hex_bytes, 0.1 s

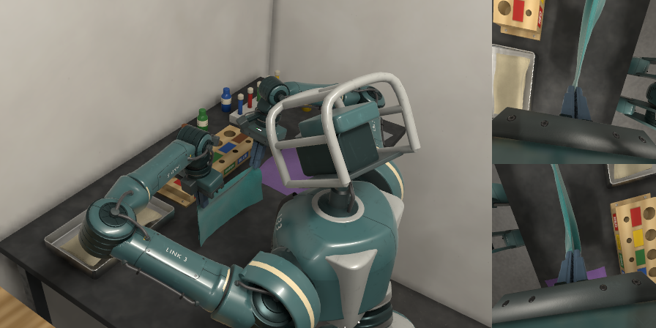R 56 855 1195, -18 98 -12, -80 -7 60, 2. L -74 853 1025, 6 97 23, 80 8 -59, 2. Base. Camera 1031, 2 58 81, 100 -4 0

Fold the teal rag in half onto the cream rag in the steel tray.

8BC84B80C7DE7FE7FBFFF74E7B17BD81A802808FFF800800800
